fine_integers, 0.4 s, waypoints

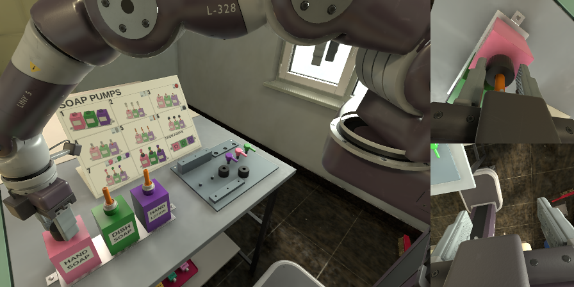R 349 -274 362, 0 -1 -100, 0 -100 1, 94. L 433 565 125, -1 0 -100, 91 41 -1, 44. Base. Camera 35 536 519, 59 -59 -55, -68 -73 5
34850,-27411,36194,31362,3,-13,9400,43286,56474,12478,-17066,-26294,35,4374,0,0,0

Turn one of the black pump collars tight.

34834,-27435,36194,31370,3,-15,9400,43226,56411,12405,-24460,-19677,1,3447,-17,1,0
